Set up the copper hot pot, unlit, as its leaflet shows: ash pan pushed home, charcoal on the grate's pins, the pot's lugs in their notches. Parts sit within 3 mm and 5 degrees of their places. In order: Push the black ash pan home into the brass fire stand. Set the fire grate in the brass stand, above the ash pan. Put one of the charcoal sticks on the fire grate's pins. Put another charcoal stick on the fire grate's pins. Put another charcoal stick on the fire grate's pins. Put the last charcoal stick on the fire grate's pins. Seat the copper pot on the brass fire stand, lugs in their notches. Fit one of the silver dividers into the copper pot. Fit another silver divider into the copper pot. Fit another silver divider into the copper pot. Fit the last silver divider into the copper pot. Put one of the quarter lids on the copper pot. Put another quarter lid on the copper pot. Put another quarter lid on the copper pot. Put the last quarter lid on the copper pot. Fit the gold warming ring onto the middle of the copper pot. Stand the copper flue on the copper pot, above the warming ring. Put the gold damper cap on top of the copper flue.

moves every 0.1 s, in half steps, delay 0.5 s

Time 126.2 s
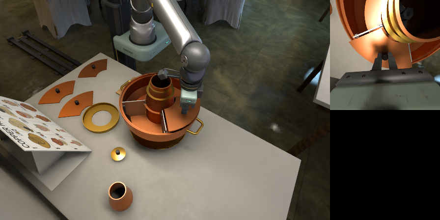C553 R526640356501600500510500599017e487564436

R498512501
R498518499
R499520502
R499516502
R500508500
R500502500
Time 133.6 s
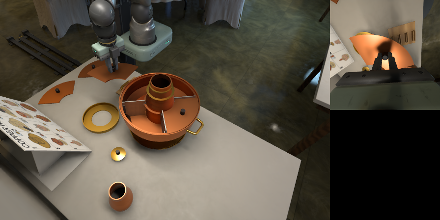C553 R458637404500600499573501568017e468534482

R613488498501538498500
R613496492500538500500
R610506487500536500500e515512457
R595518476500534500500
R571530465500532500500
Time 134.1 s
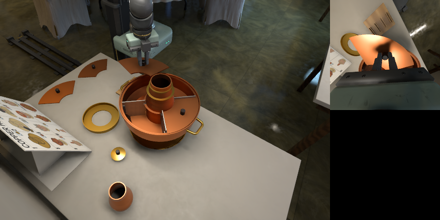C553 R489630406500600499593500537017e476532487

R540538458499526498500
R509540457499520498500
R493530469500512500500
R491518481
R494506492498502499500
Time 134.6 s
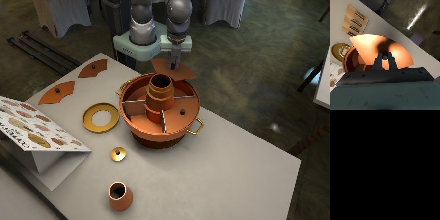C553 R518632402499600500600501503017e481535478

hold
hold
hold
R496504499
R493508496502500499500
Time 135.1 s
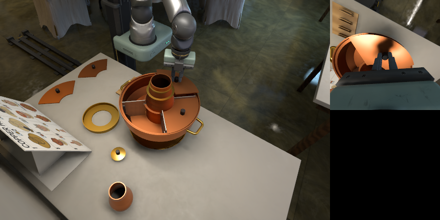C553 R520640394500600500600500490017e484540466

R495514496
R498518499
R500520500
R500522500
R498516499
hold
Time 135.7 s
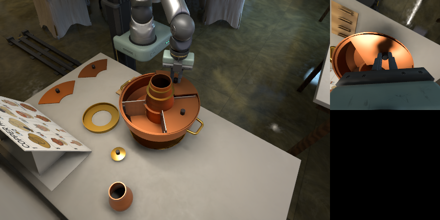C553 R519641393501600500599499490017e483540465

hold
R500502500500498500515
hold
R500500500500500500500
hold
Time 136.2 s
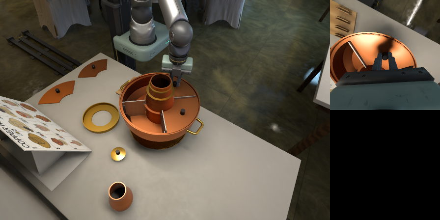C553 R519645393501600500599499490017e484541463

hold
hold
R500498500
R500480500
R498460501
R487458509500498500500
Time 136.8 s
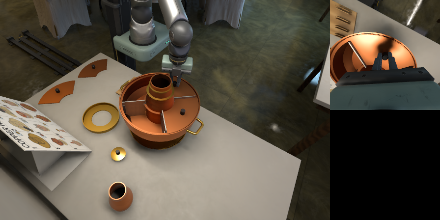C553 R519645393501600500599499490018e484541463

R469468520500494500500
R440484539500492500500
R415498554500490500500
R402510562500488500500
R399518566500488500510
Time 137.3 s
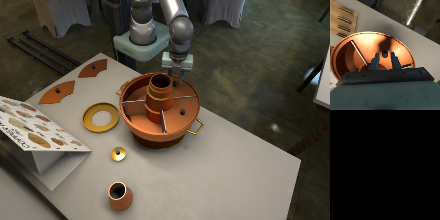C553 R519641393501600500599499490032e483540465

R399524566502488501500
R399528566502486501500
R399530566500486500500
R397532565499488502500
R399534564501488502500
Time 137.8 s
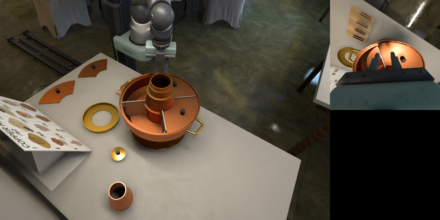C553 R501637405501600500600499498032e478534480

R401536564502486501500
R399538564500486500500
R399538564499486502500
R401540564499486502500
R402544562499488502500
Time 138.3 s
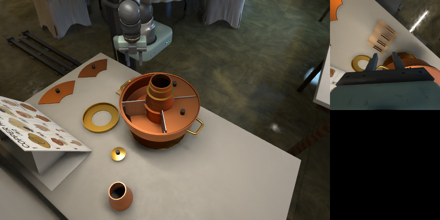C553 R472645423501600500599499511042e476531494

R403546561501488502500
R403548561501488502500e443512473
R404552561500488500500
R407556558500488500500
R425556547499490502500
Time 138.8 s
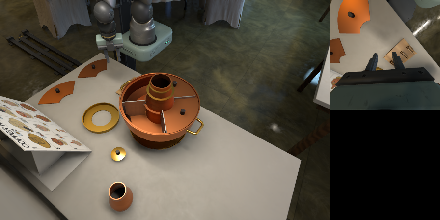C553 R444656442501600500597499524042e471530496

R446550534499492502500
R470536518501494502500
R486522506
R496510501
hold
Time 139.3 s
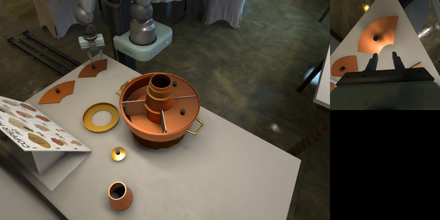C553 R418670459501600500594499535042e454535488

R500500500
hold
R500504500
R500518500
R500532500
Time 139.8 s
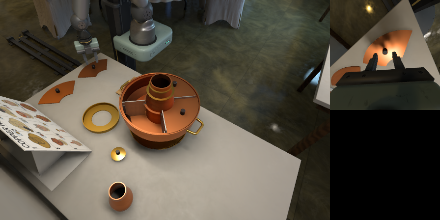C553 R410679464500600500592500539042e444539485

R500536500
R502530501498500499490
R500518500
R500508500500500500460
R500502500500500500460
R500500500500500500460
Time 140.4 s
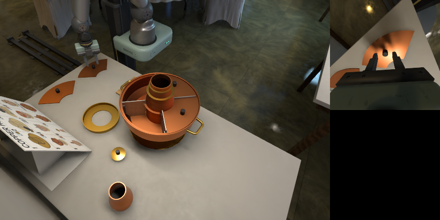C553 R410683464500600500592500539042e440541482

R500500500500500500462
hold
hold
R500498500
R503484497
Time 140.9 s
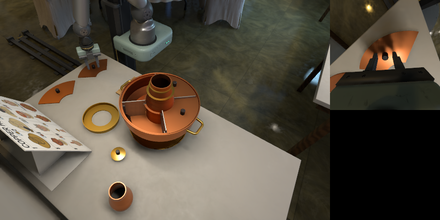C553 R410688464500600499592500539038e436544480

R511464491
R528448471
R547436449
R564430434
R572430428501498498500
R573434424
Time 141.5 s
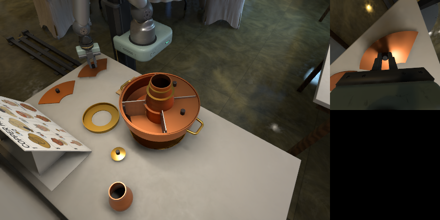C553 R410685463500600499592500539017e437543481

R574434422
R574436420
R574438420500498500500
R577440417
R579442417
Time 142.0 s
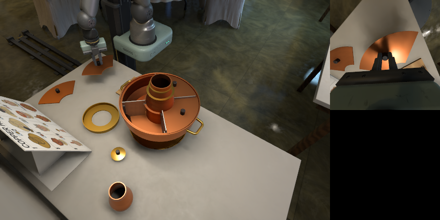C553 R428665445500600500592500540017e461533487

R577444417
R579446417
R580452415498498499500
R580458413
R580466413500498500500e502516446
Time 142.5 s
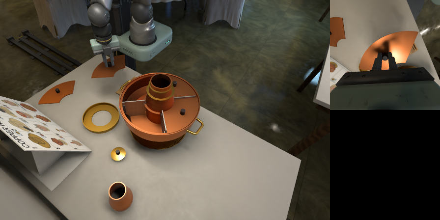C553 R447649424500600500591500540017e469532489

R579480417
R561502435
R545522455
R522526475
R507520492
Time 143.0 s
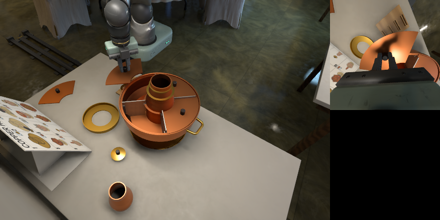C553 R469636401500600500591500541017e473533482

R500510500
hold
hold
hold
R502504499
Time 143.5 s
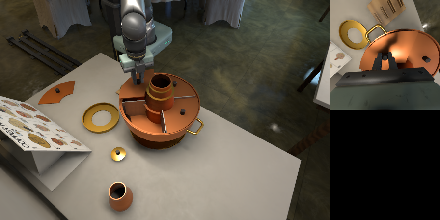C553 R482639387500600500591500542017e474539468

R505510497
R504516499500502500500
R500520500
R498520499
R500516500
R500508500
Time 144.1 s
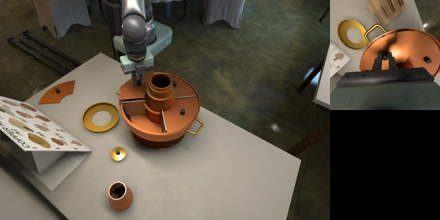C553 R483640387500600500591500542017e474539467

hold
hold
R500500500500500500515
hold
hold
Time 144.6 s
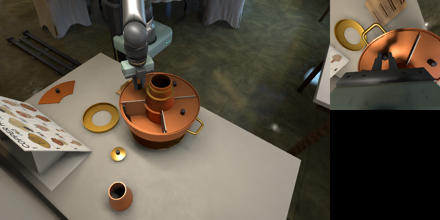C553 R483645387500600500591500541017e474540465

hold
R500490500
R500470500
R493458502
R482460505498500499500
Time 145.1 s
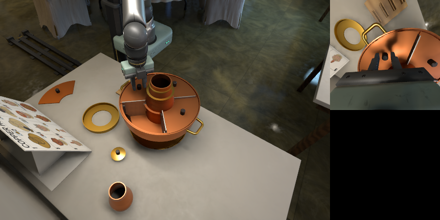C553 R483645387500600500591500541032e474540465

R457476512497500497500
R425494519495500496500
R403512525493500496500
R393524530492500498500
R388532531494502498510
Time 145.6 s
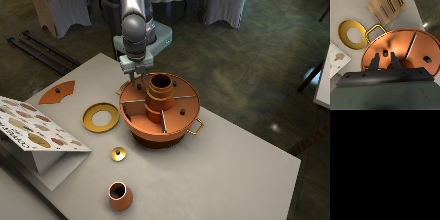C553 R482639387500600499591500541032e474539467

R389536529495502496500
R391540528493500496500
R391542530492500498500e452508500
R391544530492502498500e444512498
R393546529492502498500
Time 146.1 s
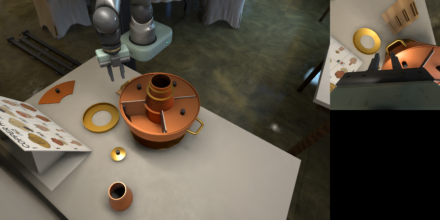C553 R458640394503600494591500541033e469536475

R396548527492500498500
R393548529492500498500
R393550529492500498500
R395550529492502498500
R396552527494502498500
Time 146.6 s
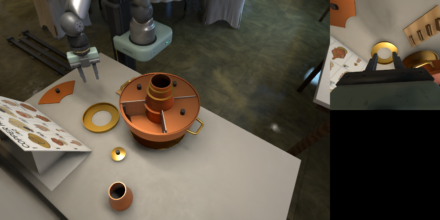C553 R427652402507599487592499540042e456538475

R398554528494500498500
R409552525494500498500
R427544522
R448532514498500499500
R468520509498500499500
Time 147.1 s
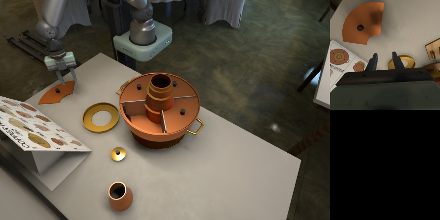C553 R397666410509598480592499539042e437546473

R484510506
hold
hold
hold
R501516498
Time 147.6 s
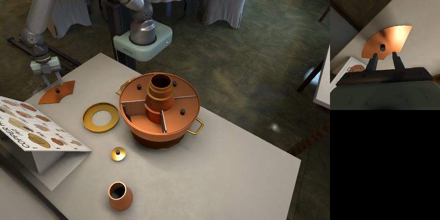C553 R377678416511597477592499540042e420558473

R504534495
R504538495499502502500
R501532496499502502490
R501518498
R501508498500500500460
R502502501500498500468
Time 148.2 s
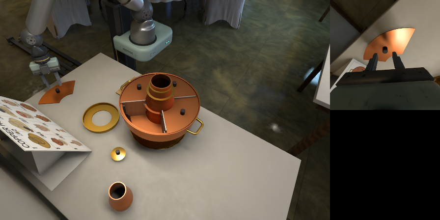C553 R376680416511597476592499539042e417560473

R500502500
R500502500500500500500
R501498498
R503486497500498500500
R509468492500492500500
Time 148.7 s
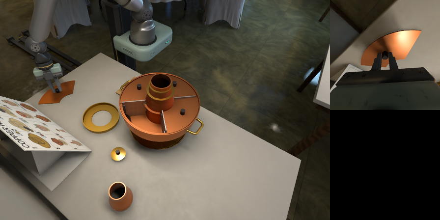C553 R376687415510597476592500539017e415563471

R529454473500484500500
R549446454500476500500
R563444442500472500500
R572444434500468500500
R577444431500466500500
R579446432500466500500
